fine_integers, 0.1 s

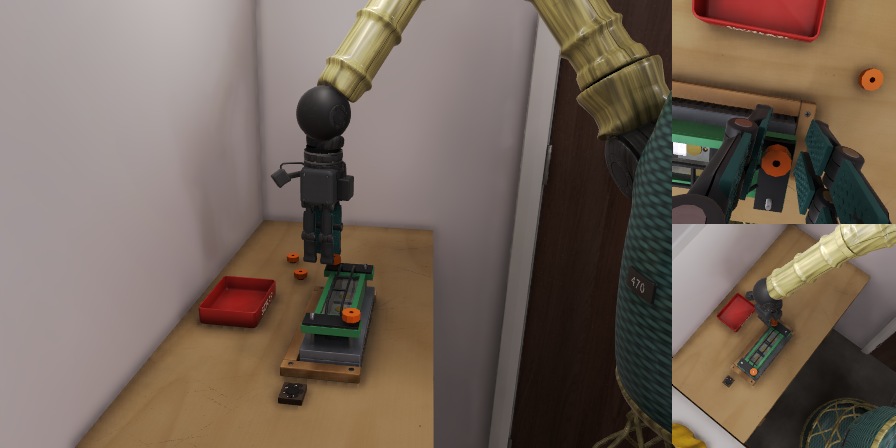R 603 -271 986, 1 0 -100, -33 -94 0, 32. Camera 631 663 1364, -5 -94 -34, -100 5 1
60254,-27126,98616,-30947,5231,-88,3183

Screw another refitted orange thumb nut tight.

60457,-26413,98585,-31372,-86,-76,3186
